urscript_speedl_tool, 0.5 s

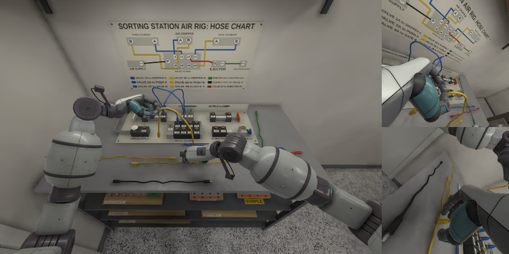R 15 627 406, -9 91 42, -99 -11 5, 37, tips 21 30 153, 34 87 155, 9 87 154. L -130 402 489, 92 33 -19, -14 -17 -98, 0, tips 24 -47 134, 28 -65 136, 9 -56 79. Base. Head 0 45. Camera 665, 0 71 71, 100 0 0

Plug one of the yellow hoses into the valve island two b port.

speedl(in_tool([0.000, 0.000, 0.000, 0.00, 0.00, 0.00]), a=5) # right
rq_move(209) # right
set_thumb([0.001, 0.014, 0.000]) # right
set_index([0.000, -0.016, 0.000]) # right
set_middle([0.000, -0.014, 0.000]) # right
speedl(in_tool([0.000, 0.000, 0.000, 0.00, 0.00, 0.00]), a=5) # left
rq_move(255) # left
set_thumb([0.000, 0.000, 0.000]) # left
set_index([0.000, 0.000, 0.000]) # left
set_middle([0.000, 0.000, 0.000]) # left
set_base([0.000, 0.000, 0.000])
set_head([0.00, 0.00])
